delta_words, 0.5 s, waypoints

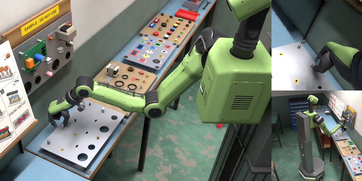R -235 975 942, 0 100 0, -100 0 0, 8, tips 12 29 125, 16 62 126, 6 44 75, -10 40 66. Base. Camera 1011, 5 63 77, 100 -8 0

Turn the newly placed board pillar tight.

R right 22 up 1 away 4 cw 1 close 2t503502500i499499500m500500499r500500500 B500500501
